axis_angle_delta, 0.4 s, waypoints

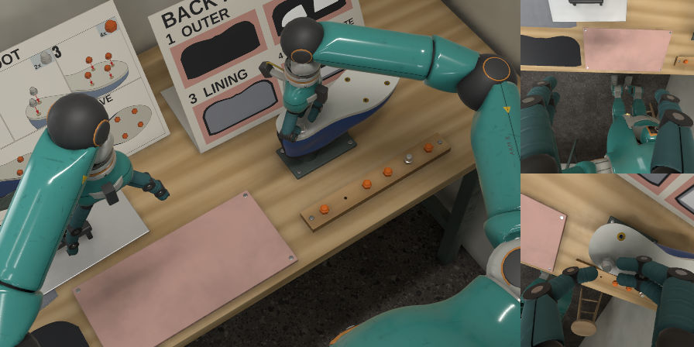R 565 -164 151, 0 1 -100, 49 -87 -1, 21, tips 0 -20 130, 12 18 131, -12 19 131. L 455 224 357, 0 0 -100, 0 -100 0, 126, tips 0 75 145, 12 -74 147, -12 -74 147. Base. Camera -151 303 1386, 46 -24 -85, -52 -86 -4

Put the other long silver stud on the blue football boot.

right position: -0.8 -1.4 1.9; rotation: -0.04 0.03 1.00 0.8; gripper: 2.2; thumb: 0.0 -0.1 0.0; index: 0.0 0.0 0.0; middle: 0.0 0.0 0.0
